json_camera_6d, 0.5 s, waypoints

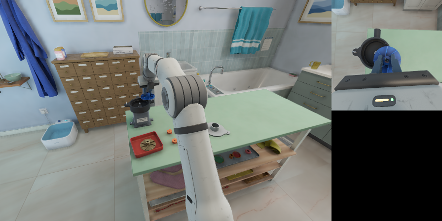R -109 -108 840, -19 53 83, 91 -22 35, 23. Camera 1419, 0 -83 -55
{"arm": {"position": [-0.109, -0.108, 0.840], "rotation": [-0.369, -0.821, 0.436, 0.911, -0.224, 0.348], "gripper": 0.023}}

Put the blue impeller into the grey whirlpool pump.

{"arm": {"position": [-0.164, -0.082, 0.861], "rotation": [-0.475, -0.790, 0.389, 0.846, -0.287, 0.450], "gripper": 0.000}}
